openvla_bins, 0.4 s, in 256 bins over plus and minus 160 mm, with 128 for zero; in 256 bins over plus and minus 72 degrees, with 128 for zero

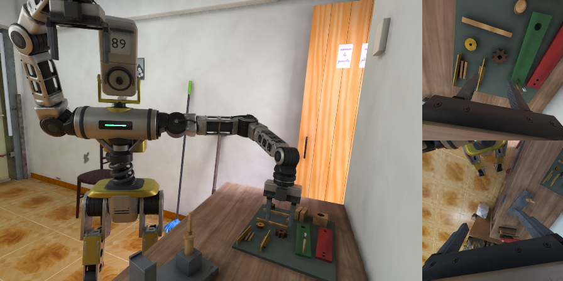R -332 -214 575, -5 99 16, 99 2 16, 110. L 221 257 733, -8 99 10, 90 12 -41, 59. Base. Camera 1311, 5 -99 -17

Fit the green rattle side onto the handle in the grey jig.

128 128 128 128 128 128 255 187 150 141 133 124 125 138 128 128 128
